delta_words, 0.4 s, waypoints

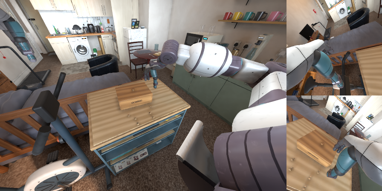R 53 358 575, 0 100 0, -45 0 89, 90, tips 21 3 153, 34 112 155, 10 113 155. L -490 128 430, 0 100 0, 73 0 -68, 119, tips 22 14 152, 30 -130 154, 6 -130 154. Camera 619, 0 64 77, 100 0 0

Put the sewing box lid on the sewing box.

done
